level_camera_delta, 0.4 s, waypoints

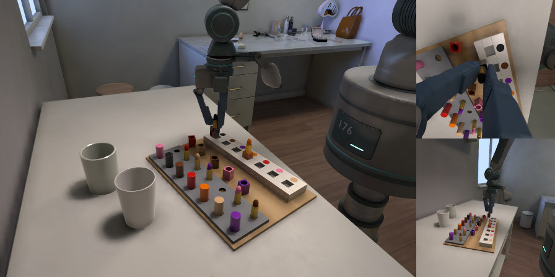R 35 328 665, 1 100 -1, 100 -1 4, 12. Base. Camera 419, 1 50 87, 100 -3 0

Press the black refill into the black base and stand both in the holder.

R508511527501491500488 B500500500
